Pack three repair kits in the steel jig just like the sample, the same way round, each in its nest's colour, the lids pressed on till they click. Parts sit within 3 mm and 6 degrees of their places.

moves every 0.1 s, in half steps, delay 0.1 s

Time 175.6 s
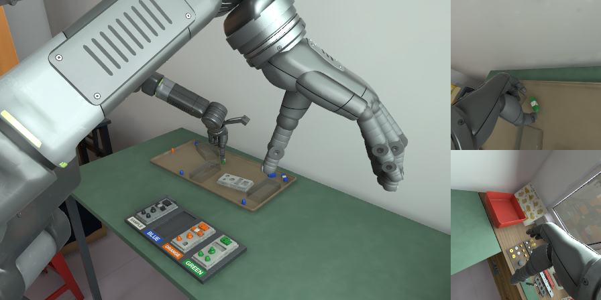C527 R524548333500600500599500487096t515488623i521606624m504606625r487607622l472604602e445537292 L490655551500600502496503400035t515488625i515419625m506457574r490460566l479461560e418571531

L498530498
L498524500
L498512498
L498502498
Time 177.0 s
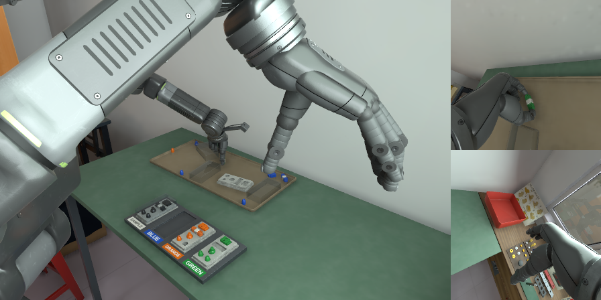C527 R524548333500600500599500487096t515488623i521606624m504606625r487607622l472604602e445537292 L490661551500600502495502400023t515480624i515428625m506457573r490460565l479461559e420572531

L500490500t501488498i501511498m500500497r500500497
L500476500m500500497r500500497l501499498
L498452490500504500500m500500497l500500498
L498426476500512500500m500500497r499500497l500500498
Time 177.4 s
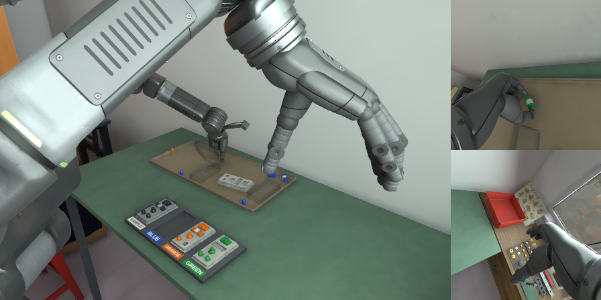C527 R524548333500600500599500487096t515488623i521606624m504606625r487607622l472604602e445537292 L490658551500600502495502400022t515480624i515428625m506457569r491460561l479460555e420572531

L499426445499528496500m500500497l500500498
L496448407497550494500m500500497r500499497l500499498
L495474375495566495500e454490506
L496490363495572495500m500499498l500499499e466494504
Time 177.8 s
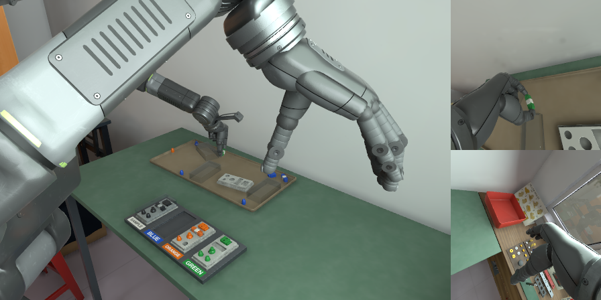C527 R524548333500600500599500487096t515488623i521606624m504606625r487607622l472604602e445537292 L490646538503600501471502404022t515480624i515428625m507457565r490459558l479460552e411568532

L499496364493572497500r499499499l500499499e478496502
L499498364493574497500e486500502
L498500362491574497500e496500499
L498498362491574497500m500499499r500498499l500499499e508502499
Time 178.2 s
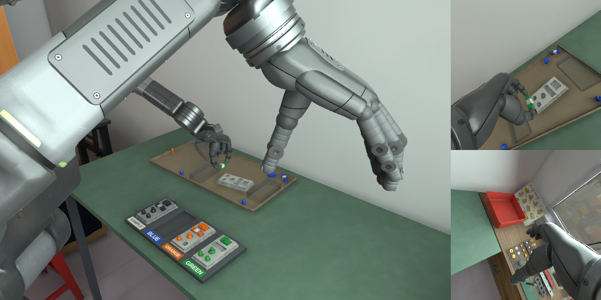C527 R524548333500600500599500487096t515488623i521606624m504606625r487607622l472604602e445537292 L490646511504600496428500431023t515480624i515428625m507456563r490458557l478459551e406567533

L499500364492574499500
L498500362492574499500
L501498364490574502500
L501498364490572502500
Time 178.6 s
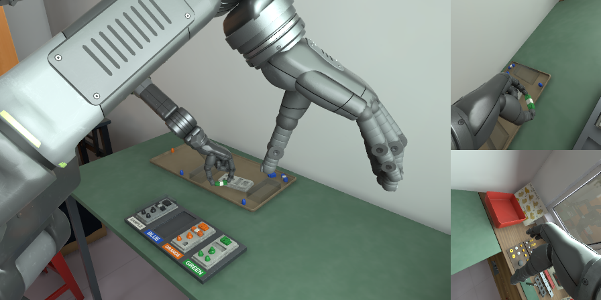C527 R524548333500600500599500487096t515488623i521606624m504606625r487607622l472604602e445537292 L490646483501599489403498475023t515480624i515428625m507455562r490457556l478458551e410568533

L501498364492574503500
L500500362492574503500
L501498364493572505500
L500498362493572505500e603520462
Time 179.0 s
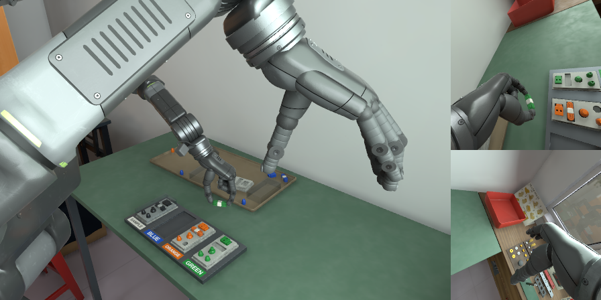C527 R524548333500600499599500487096t515488623i521606624m504606625r487607622l472604602e445537293 L490646456492599486404495526023t515480624i515428625m507455562r490457556l478458550e423572530

L502504372495568505500
L501514390496560503500
L498526421496542503500
L497534458498522502500
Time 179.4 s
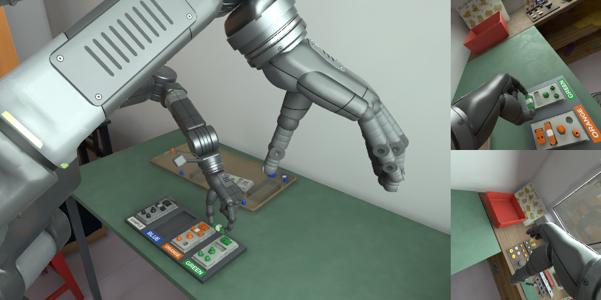C527 R524548333500600500599500487096t515488623i521606624m504606625r487607622l472604602e445537293 L490648432482598489425494565023t515480624i515428625m507455562r490457556l478458550e443577521

L498532486500508500500
L498522498
L498512498
hold
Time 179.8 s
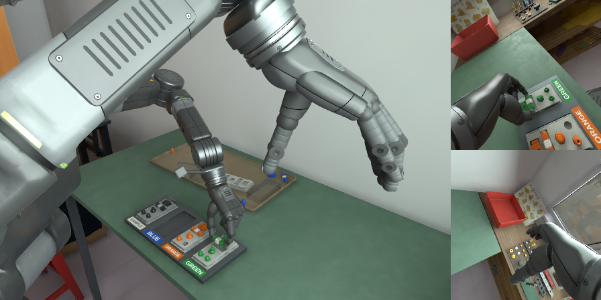C527 R524548333500600500599500487096t515488623i521606624m504606625r487607622l472604602e445537292 L490654428481598490429494570023t515480624i515428625m507455562r490457556l478458550e448580517

hold
hold
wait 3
L498500500498500502500
L498504502496500503500
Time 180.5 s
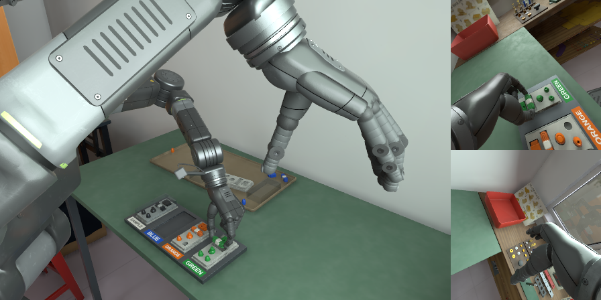C527 R524548333500600500599500487096t515488623i521606624m504606625r487607622l472604602e445537292 L490654428481598490429494570023t515480624i515428625m507455562r490457556l478458550e449580517

L498506502496500503500
L498504500
L502502498
L506502497502500498500
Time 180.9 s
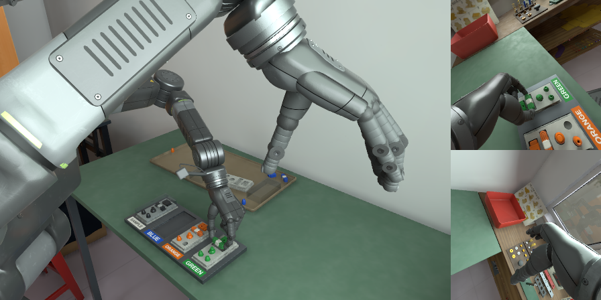C527 R524548333500600500599500487096t515488623i521606624m504606625r487607622l472604602e445537292 L490655429479597488429494570023t515480624i515428625m507455562r490457556l478458550e448581517

L499502496507500484500
L491502495513500469500
L487502494514500465500
L489500496511500472500
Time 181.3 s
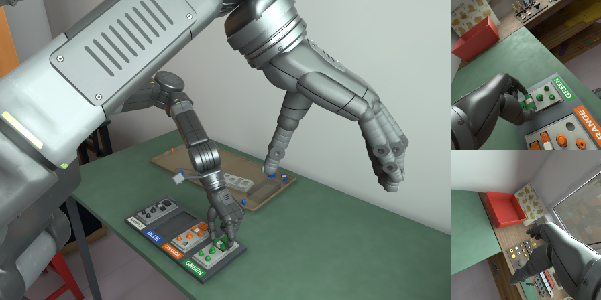C527 R524548333500600500599500487096t515488623i521606624m504606625r487607622l472604602e445537292 L490656428489599492429497570023t515480624i515428625m507455562r490457556l478458550e448582517

Lt500489498
L496498499500500498500
L498498500
hold
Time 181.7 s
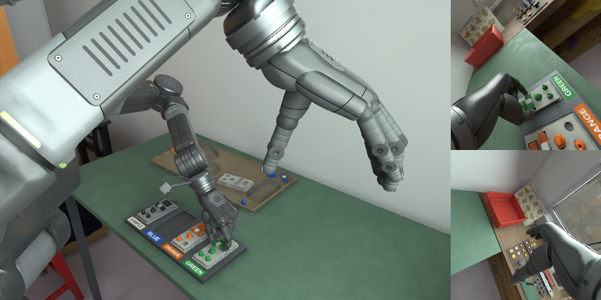C527 R524548333500600500599500487096t515488623i521606624m504606625r487607622l472604602e445537292 L489657428501600497429503570023t515480624i515428625m507455562r490457556l478458550e447584518

hold
hold
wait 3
L498500500
hold
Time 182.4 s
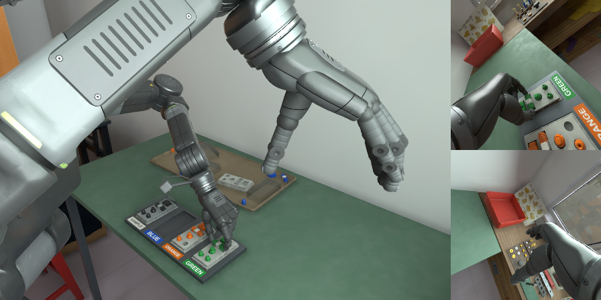C527 R524548333500600500599500487096t515488623i521606624m504606625r487607622l472604602e445537292 L489657428500600496429503570023t515480624i515428625m507455562r490457556l478458550e447584518

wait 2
Lt500494499i501506499
Lt500501500i500501500
Li500499500
Lt500502500i500498500
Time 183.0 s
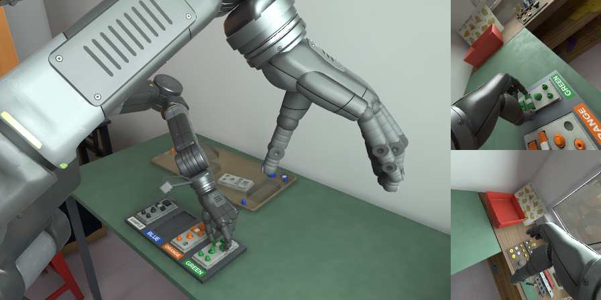C527 R524548333500600500599500487096t515488623i521606624m504606625r487607622l472604602e445537292 L489657428500600496429503570025t515481624i515427625m507455562r490457556l478458550e447584518

Lt500502500i500498500
Lt500503500i500498500
Lt500505500i500494500m500501504r500502504l500502503
Lm500502507r500501503l500501503
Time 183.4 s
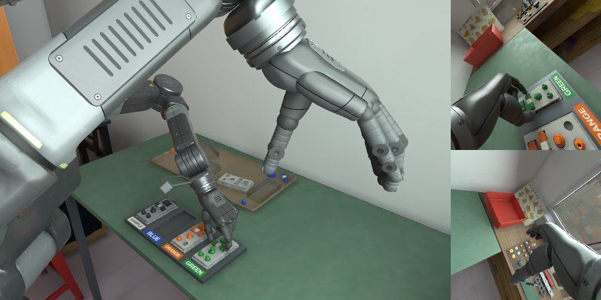C527 R524548333500600500599500487096t515488623i521606624m504606625r487607622l472604602e445537292 L489657428500600496429503570029t514484624i515424625m507455562r490457556l478458551e447584518

Lm500501508r500502507l501502506
Lm500500506r500500504l501501503
Lm500500505r500500504
L498496500r500500502l500500502
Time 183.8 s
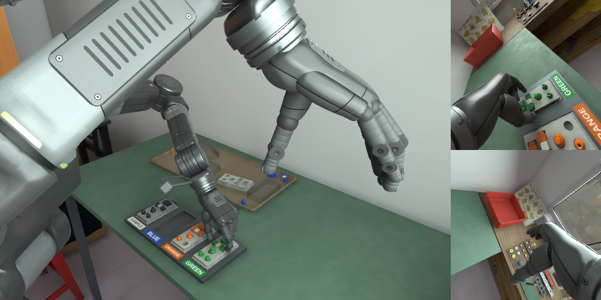C527 R524548333500600500599500487096t515488623i521606624m504606625r487607622l472604602e445537292 L489657428500600496429503570034t514487624i515420625m507456572r490459562l478460556e447584518

L498490500r500500502
L498482498
L498462498r500501501l500500502
L498434500r500501501
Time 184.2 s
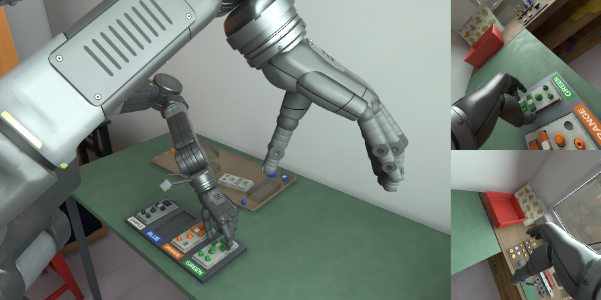C527 R524548333500600500599500487096t515488623i521606624m504606625r487607622l472604602e445537292 L489655428500600496429503570034t514487624i515420625m507457574r490459565l478460558e446584518

L498416500r500501501l501500501e495460509
L498410498
L498422498
L498444498
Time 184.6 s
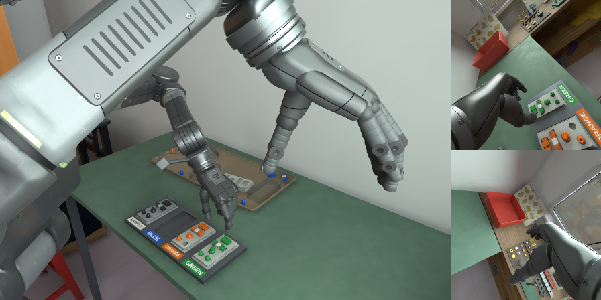C527 R524548333500600500599500487096t515488623i521606624m504606625r487607622l472604602e445537292 L489639428500600496429503570034t514487624i515420625m507457574r490460566l479460559e445577520

L500470498l500501500
L500488500
hold
hold
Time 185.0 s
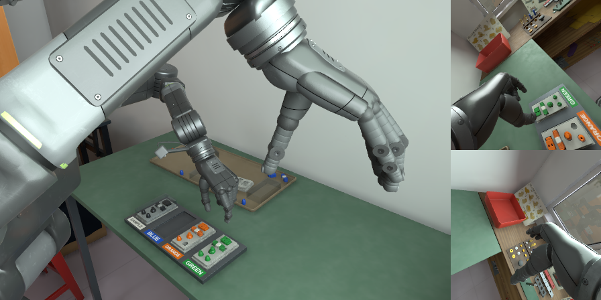C527 R524548333500600500599500487096t515488623i521606624m504606625r487607622l472604602e445537292 L489633428500600496429503570034t514487624i515420625m507457574r490460566l479461559e445574520

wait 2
L498498498
L497496496
L497494494502504498500
L499492492501506496500
L500492490501506496500
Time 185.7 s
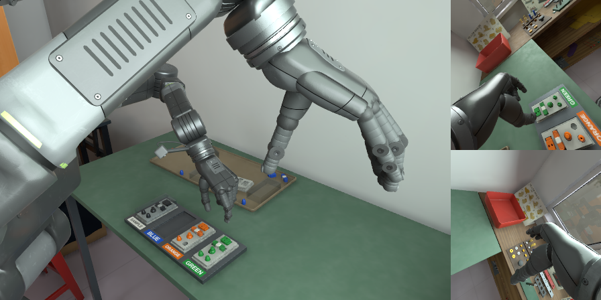C527 R524548333500600500599500487096t515488623i521606624m504606625r487607622l472604602e445537292 L489633428500600497429503571034t514487624i515420625m507457574r490460566l479461559e445574520

L500492486501508496500e508508497
L499490484501508496500e509510494
L499488482501510496500e509514494
L499484480501512494500e509512494
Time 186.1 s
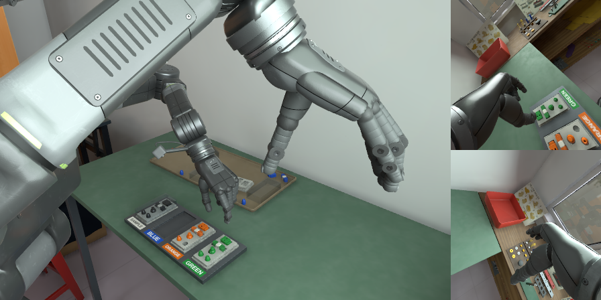C527 R524548333500600500599500487096t515488623i521606624m504606625r487607622l472604602e445537292 L489632425503600497433504574034t514487624i515420625m507457574r490460566l479461559e447576519

L500484478501514492500e511512492
L500482476501514492500e512516490
L499480474501516492500e512520490
L499478472500518490500e512522488
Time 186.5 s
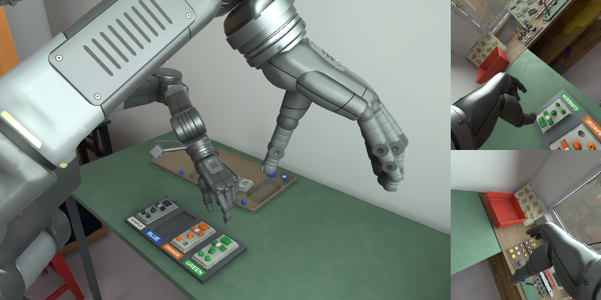C527 R524548333500600500599500487096t515488623i521606624m504606625r487607622l472604602e445537292 L490629421508600497440507580034t514487624i515420625m507457574r490460566l479461559e449578517

L499476470498518490500e512522488
L499474470498518488500e513524483
L499474470498518488500e513530483
L499470470498520486500e511532482
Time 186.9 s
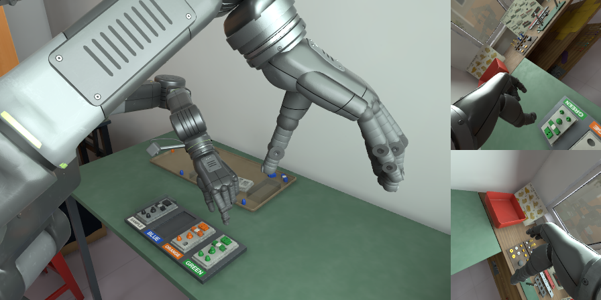C527 R524548333500600500599500487096t515488623i521606624m504606625r487607622l472604602e445537292 L490624415514599495451511587034t514487624i515420625m507457574r490460566l479461559e452583514

L499468470498520486500e511534480
L497466470496520487500e509536480
L499466472495520485500e508540478
L500464476495518483500e506544479
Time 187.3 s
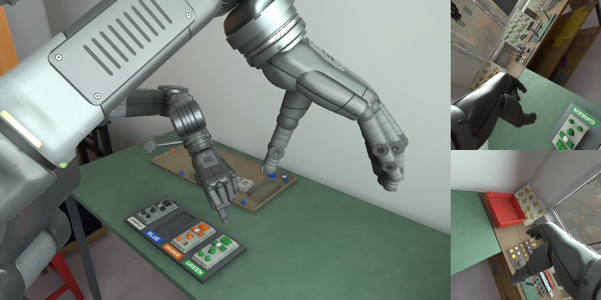C527 R524548333500600500599500487096t515488623i521606624m504606625r487607622l472604602e445537292 L491618409522597491465517592034t514487624i515420625m507457574r490460566l479461559e454589511

L501460480493518483500e502546477
L501460484493518483500e500548476
L504460487493516483500e498550474
L505460493491514483500e493554473
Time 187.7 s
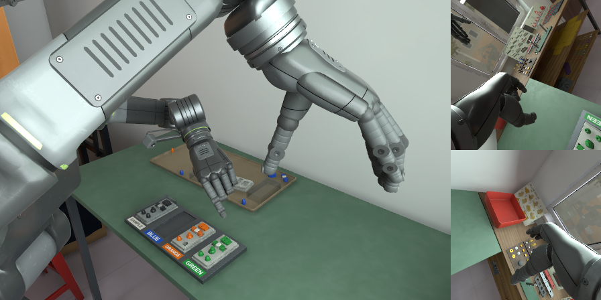C527 R524548333500600500599500487096t515488623i521606624m504606625r487607622l472604602e445537292 L492611405532593483480524595034t514487624i515420625m507457574r490460566l479461559e454598506

L508462501491512481500e487556474
L512464508490512479500e481558473
L513466516491510481500e479560471
L514468524491506481500e474562470
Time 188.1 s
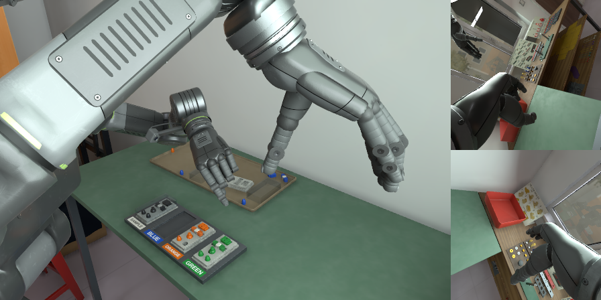C527 R524548333500600500599500487096t515488623i521606624m504606625r487607622l472604602e445537292 L494603404542587474492532595034t514487624i515420625m507457574r490460566l479461559e452610501

L514474534491504481500e467562471
L516480544491502481500e461560472
L518488556491498481500e454560471
L518496566493494481500e450560470
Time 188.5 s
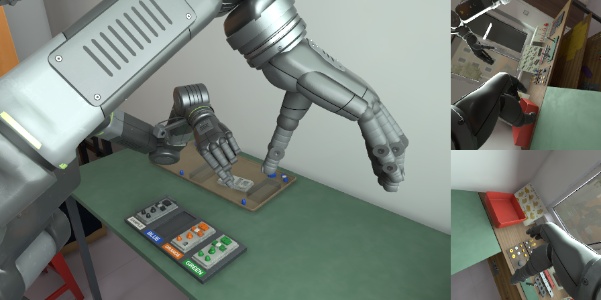C527 R524548333500600500599500487096t515488623i521606624m504606625r487607622l472604602e445537292 L498598410551579467500539592034t514487624i515420625m507457574r490460566l479461559e446622495

L515506577495492483500e444558469
L511514585497490484500e438554468
L506524594500488486500e432550469
L502536605502482486500e426546470
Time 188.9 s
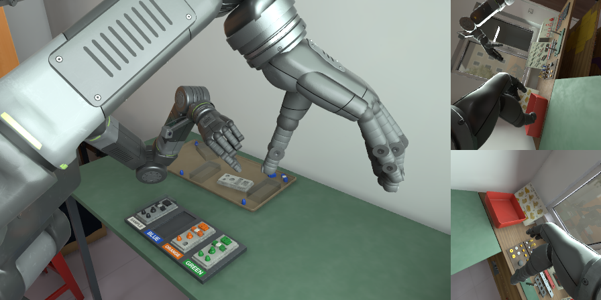C527 R524548333500600500599500487096t515488623i521606624m504606625r487607622l472604602e445537292 L501598425562571466501543590034t514487624i515420625m507457574r490460566l479461559e434633489

L504548627505470491500e424542473
L514560664511448504500e431530479
L528564706514422520500e452514492
L526558729511404529500e470504505
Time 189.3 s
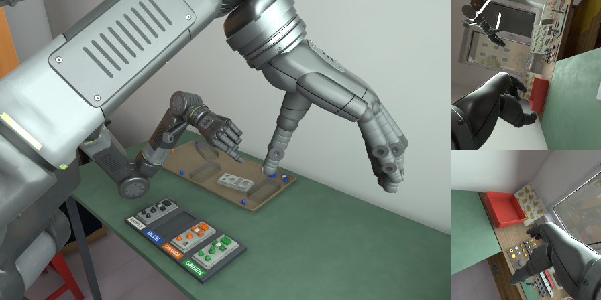C527 R524548333500600500599500487096t515488623i521606624m504606625r487607622l472604602e445537293 L503606447571567477490542590034t514487624i515420625m507457574r490460566l479461559e419642483

L509544730505398530500e488498512
L486530724502394526500e495494515
L461520720500394522500e498492514
L437506712499392516500e502492514
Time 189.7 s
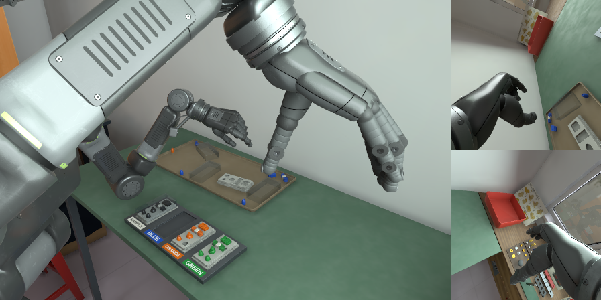C527 R524548333500600500599500487096t515488623i521606624m504606625r487607622l472604602e445537293 L505619499553580527425529560034t514487624i515419625m507457574r490460566l479461559e415642485

L417486699499394508500e512492512
L406456675502396498500e530490509
L399420645504400485500e556484507
L394390612504406475500e582474502
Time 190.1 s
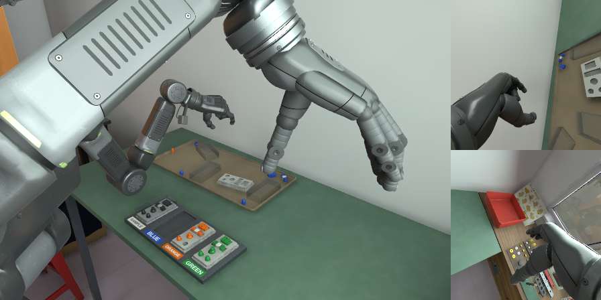C527 R524548333500600500599500487096t515488623i521606624m504606625r487607622l472604602e445537292 L488618540517584551403523495034t514487624i515419625m507457574r490460566l479461559e417640487

L383378583500408467500e600464501
L368388557493408461500e606452500
L354414536485408458500e604446500
L348444512476410455500e597438499
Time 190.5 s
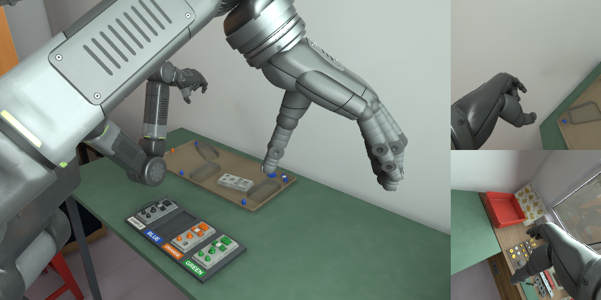C527 R524548333500600500599500487096t515488623i521606624m504606625r487607622l472604602e445537292 L464597559500584555431539439034t514487624i515419625m507457574r490460566l479461559e435634487

L348472490469412453500e589432501
L356498466463414450500e584426502
L371522445454416447500e576422503
L392540427448420446500e568416504
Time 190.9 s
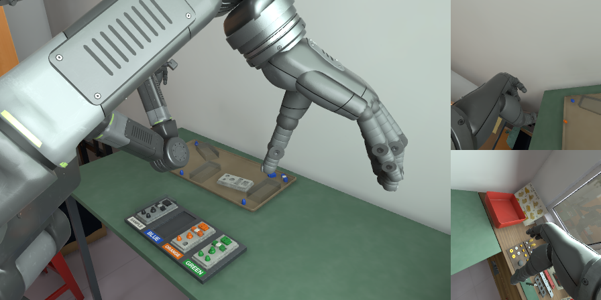C527 R524548333500600499599500487096t515488623i521606624m504606625r487607622l472604602e445537292 L435592557501594535491535407034t514487624i515419625m507457574r490460566l479461559e453621487

L414552411444424445500e560414506
L438558399440428445500e554412505
L464556397439438450500e546410506
L486546409444458459500e538410508
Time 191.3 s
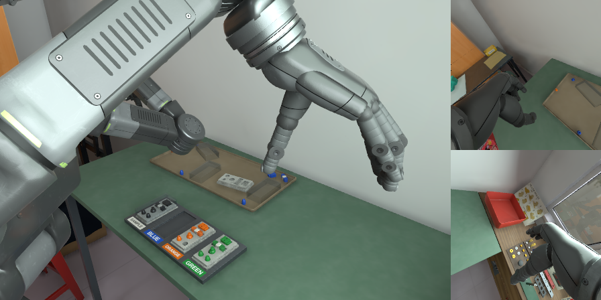C527 R524548333500600500599500487096t515488623i521606624m504606625r487607622l472604602e445537292 L418603539527596505546491412034t514487624i515419625m507457574r490460566l479461559e465604488

L497534436456484471500e529410513
L501524473473514484500e519408517
L499516506489538496500e513410518
L497514529502554502500e504416522
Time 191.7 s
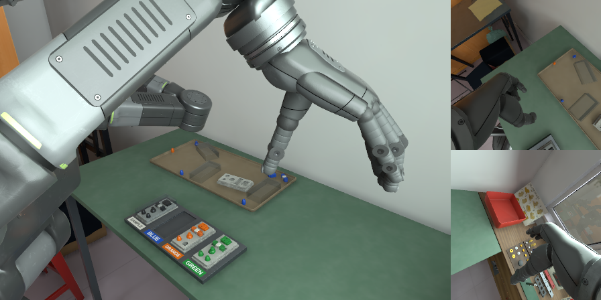C527 R524548333500600500599500487096t515488623i521606624m504606625r487607622l472604602e445537292 L417611525547586481551456426034t514487624i515419625m507457574r490460566l479461559e471587490

L497514539511558506500e497422519
L497516541513556506500e493428519
L499518541515554505500e491432518
L501518540517552505500e485436519
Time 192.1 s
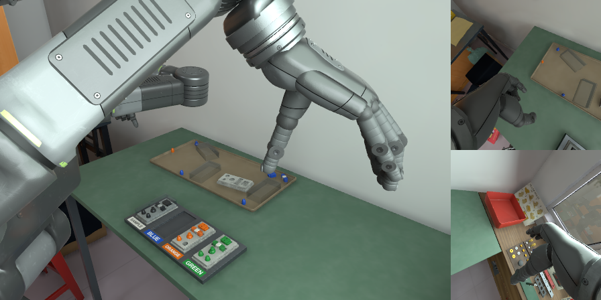C527 R524548333500600500599500487096t515488623i521606624m504606625r487607622l472604602e445537292 L417615532536588469521460411034t514487624i515419625m507457574r490460566l479461559e471570495

L503518540519548507500e488440512
L505518538519544507500e484446513
L507518537519542505500e480448516
L508518535517540505500e478452514
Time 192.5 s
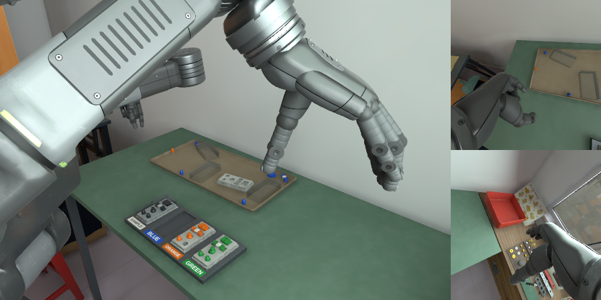C527 R524548333500600500599500487096t515488623i521606624m504606625r487607622l472604602e445537292 L417619541521593470489471405034t514487624i515419625m507457574r490460566l479461559e468558498

L508516537519538505500e476458516
L510516535519534505500e478464514
L512514532517530503500e476462514
L513512530517528503500e478464512
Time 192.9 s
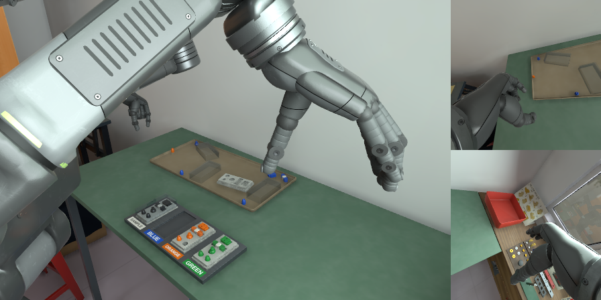C527 R524548333500600500599500487096t515488623i521606624m504606625r487607622l472604602e445537292 L419624549511597477465482408034t514487624i515419625m507457574r490460566l479461559e464549501

L511512529517526503500e480470512
L511512527515522504500e480476512
L510510525515520504500e481476509
L510508523515518504500e481480509
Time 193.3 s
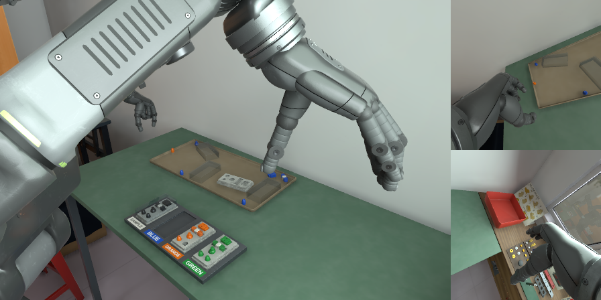C527 R524548333500600500599500487096t515488623i521606624m504606625r487607622l472604602e445537292 L421627555505599486449490415034t514487624i515419625m507457574r490460566l479461559e459543504

L510506521513516504500e485482507
L509504517511514502500e485482507
L509502515509512503500e485486507
L508502513508512501500e489490506
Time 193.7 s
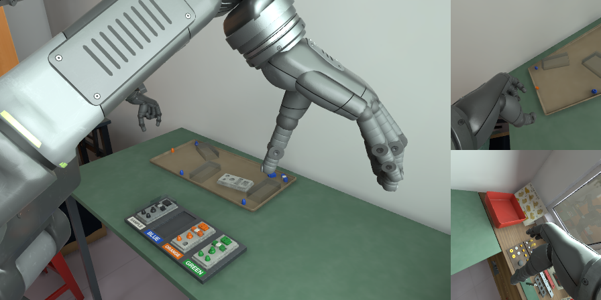C527 R524548333500600500599500487096t515488623i521606624m504606625r487607622l472604602e445537292 L423629560502600494439496421034t514487624i515419625m507457574r490460566l479461559e456539506

L508502511506510501500e491492506
L505502507506506501500e492494503
L503500504504504501500e492494503
L500498502
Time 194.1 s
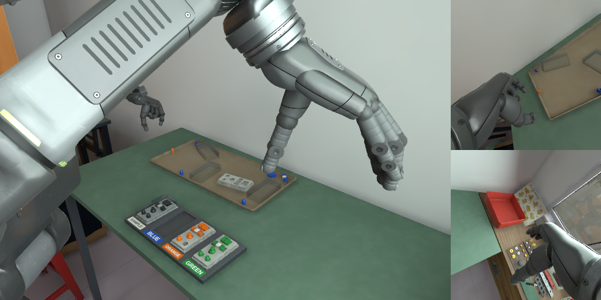C527 R524548333500600500599500487096t515488623i521606624m504606625r487607622l472604602e445537292 L425629563500600499434499425034t514487624i515419625m507457574r490460566l479461559e453537507

L500496500
hold
hold
hold
L505506507499500494500t500496500i500504500
